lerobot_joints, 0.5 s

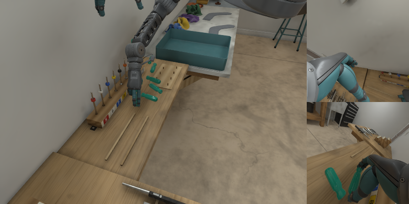R joints 23 42 -59 90 63 -38 -34, 439 -139 36, 0 -1 -100, 43 90 -1, 85, tips 15 -2 124, 24 98 125, 6 99 125, -10 43 56. L joints 91 23 -78 108 58 -96 79, 515 -7 492, 0 0 -100, -100 0 0, 96, tips 15 12 123, 21 -106 124, 4 -106 125, -13 -107 122. Torso joints 687. Base. Camera 669 602 667, -30 -70 -65, -92 39 0
{"right_j1.pos": 22.6, "right_j2.pos": 41.7, "right_j3.pos": -59.0, "right_j4.pos": 90.5, "right_j5.pos": 63.2, "right_j6.pos": -38.2, "right_j7.pos": -33.8, "right_grip.pos": 89, "right_thumb_x.pos": 15.2, "right_thumb_y.pos": -1.9, "right_thumb_z.pos": 124.1, "right_index_x.pos": 23.8, "right_index_y.pos": 98.4, "right_index_z.pos": 125.2, "right_middle_x.pos": 6.4, "right_middle_y.pos": 98.6, "right_middle_z.pos": 125.0, "right_ring_x.pos": -10.2, "right_ring_y.pos": 42.6, "right_ring_z.pos": 56.0, "left_j1.pos": 91.3, "left_j2.pos": 23.1, "left_j3.pos": -77.9, "left_j4.pos": 107.6, "left_j5.pos": 57.9, "left_j6.pos": -96.4, "left_j7.pos": 79.1, "left_grip.pos": 100, "left_thumb_x.pos": 15.1, "left_thumb_y.pos": 12.0, "left_thumb_z.pos": 123.1, "left_index_x.pos": 21.1, "left_index_y.pos": -105.7, "left_index_z.pos": 124.2, "left_middle_x.pos": 4.0, "left_middle_y.pos": -106.3, "left_middle_z.pos": 125.3, "left_ring_x.pos": -12.5, "left_ring_y.pos": -106.9, "left_ring_z.pos": 121.6, "t1.pos": 686.9, "forward.pos": 0.0, "left.pos": 0.0, "turn_left.pos": 0.0}

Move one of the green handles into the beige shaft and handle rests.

{"right_j1.pos": 23.2, "right_j2.pos": 39.2, "right_j3.pos": -59.6, "right_j4.pos": 86.6, "right_j5.pos": 64.6, "right_j6.pos": -37.5, "right_j7.pos": -36.4, "right_grip.pos": 73, "right_thumb_x.pos": 15.3, "right_thumb_y.pos": 11.8, "right_thumb_z.pos": 124.9, "right_index_x.pos": 23.5, "right_index_y.pos": 91.4, "right_index_z.pos": 126.3, "right_middle_x.pos": 6.2, "right_middle_y.pos": 93.5, "right_middle_z.pos": 125.2, "right_ring_x.pos": -10.2, "right_ring_y.pos": 42.2, "right_ring_z.pos": 56.4, "left_j1.pos": 91.3, "left_j2.pos": 23.1, "left_j3.pos": -77.9, "left_j4.pos": 107.6, "left_j5.pos": 57.9, "left_j6.pos": -96.4, "left_j7.pos": 79.1, "left_grip.pos": 100, "left_thumb_x.pos": 15.1, "left_thumb_y.pos": 12.0, "left_thumb_z.pos": 123.1, "left_index_x.pos": 21.1, "left_index_y.pos": -105.7, "left_index_z.pos": 124.2, "left_middle_x.pos": 4.0, "left_middle_y.pos": -106.3, "left_middle_z.pos": 125.3, "left_ring_x.pos": -12.5, "left_ring_y.pos": -106.9, "left_ring_z.pos": 121.6, "t1.pos": 687.0, "forward.pos": 0.2, "left.pos": 0.1, "turn_left.pos": 0.0}
